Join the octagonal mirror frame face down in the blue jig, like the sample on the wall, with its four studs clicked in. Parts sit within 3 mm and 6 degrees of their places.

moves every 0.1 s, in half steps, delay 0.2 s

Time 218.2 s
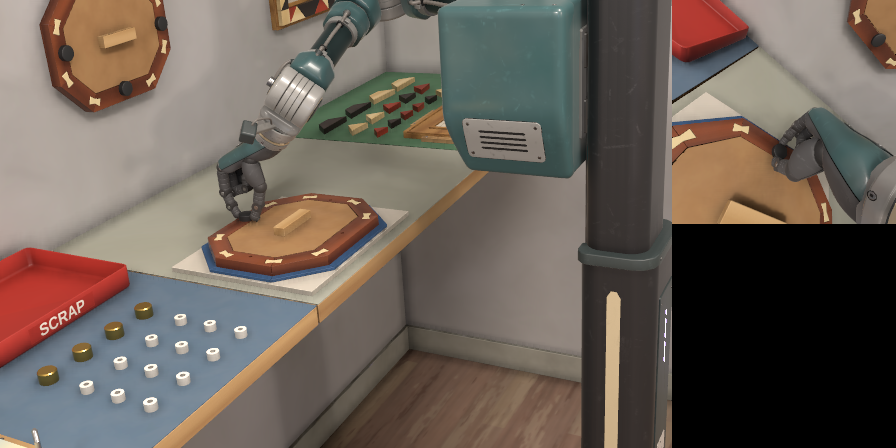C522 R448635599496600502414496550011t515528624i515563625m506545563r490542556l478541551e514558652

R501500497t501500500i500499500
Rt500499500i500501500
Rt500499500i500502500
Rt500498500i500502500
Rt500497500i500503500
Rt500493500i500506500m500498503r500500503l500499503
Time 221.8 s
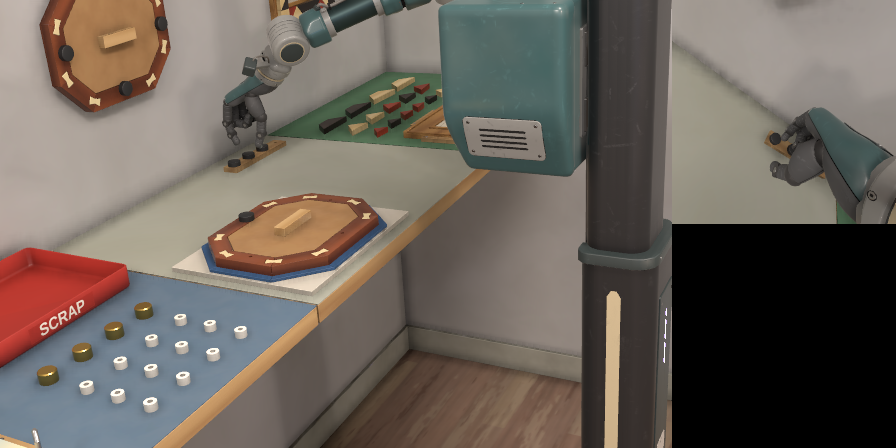C522 R442630688498600501413497550022t515521624i515573625m507544574r490540566l479539559e545558670

R496516544
R500508519
hold
hold
R501500495
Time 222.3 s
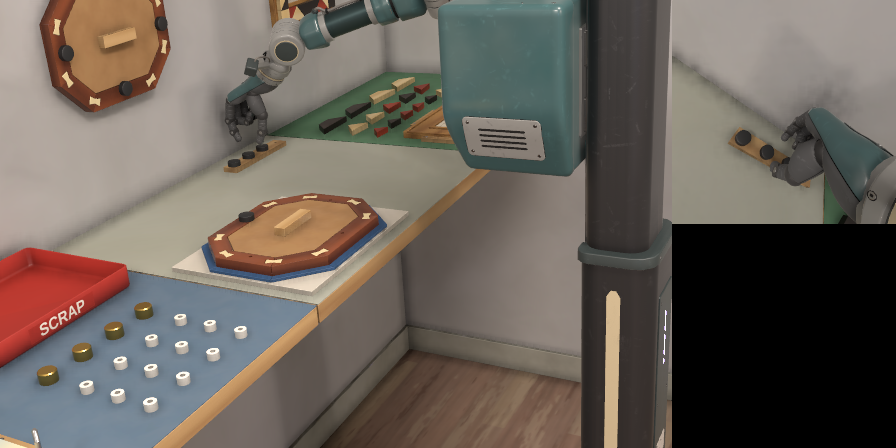C522 R442634700498600502413497550022t515521624i515573625m507544574r490540566l479539559e542563669

hold
R498508489
R495518484
R496526486
R498524492t500502500i499499500e488508495
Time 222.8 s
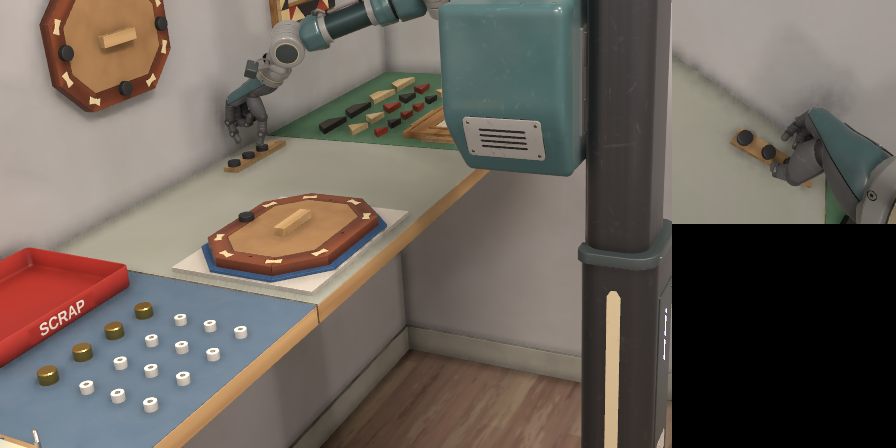C522 R441637698498600502413497550022t515521624i515573625m507544574r490540566l479539559e541564669

R500520496t500505500i499497500
R501514495
Rt500504500i500497500
Rt500503500i500496500
Rt500503500
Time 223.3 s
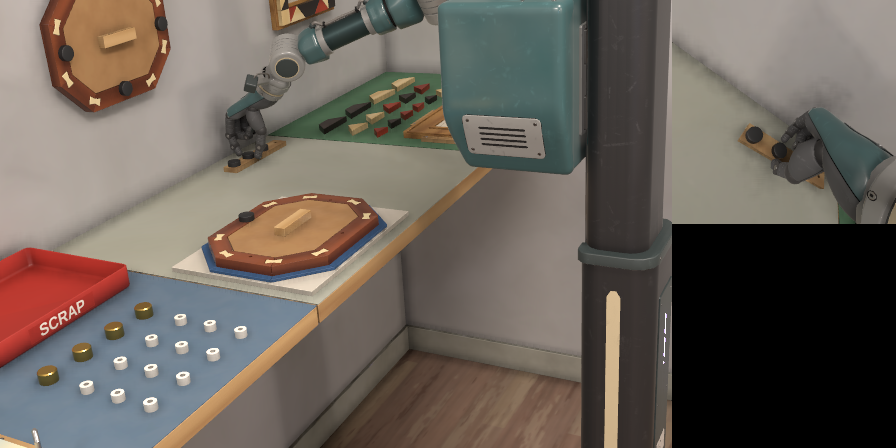C522 R441641698498600502413497550016t515526624i515570625m507544574r490540566l479539559e540565668

Rt500503500i500496500
R501498497t500504500i500496500
hold
Rt500501500i501499500
Rt500505499i501495499m500500498r500500499l500500499
Rt501510497i502491497m500500497r500500497l500500497
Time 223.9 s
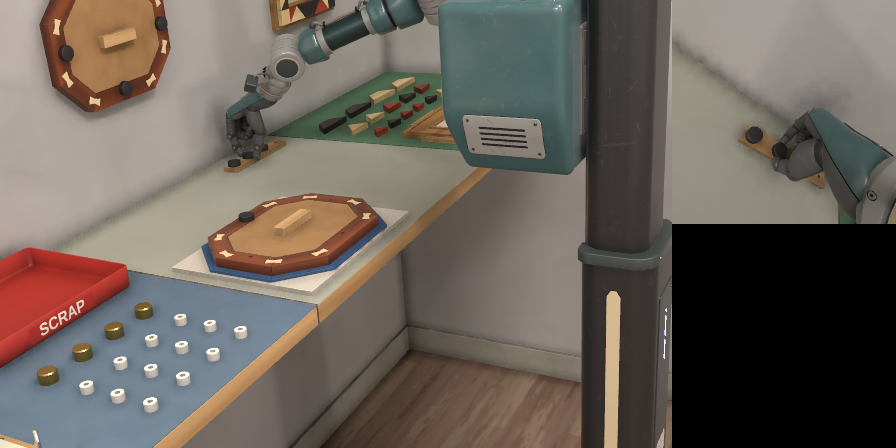C522 R441641698498600502414497550011t515528625i515566625m507544574r490540566l479539559e540565668

Rt501511497i501490497m500500497
Rt501512497i501489497m500500497r500500497
Rt501511497m500500497r500500497l501501498
Ri501490498m500500497l501501498
Rm500500497r500500497l501501498
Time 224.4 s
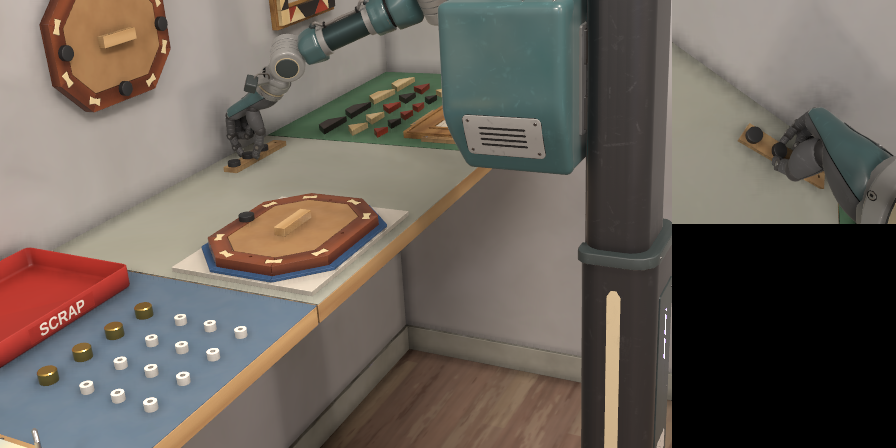C522 R441641698498600502413497550010t515530624i515565625m507544570r490540562l479540556e540565668

Rm500500497r500500497l500500498
hold
R501498495m500500497r500501497l500500498
hold
hold
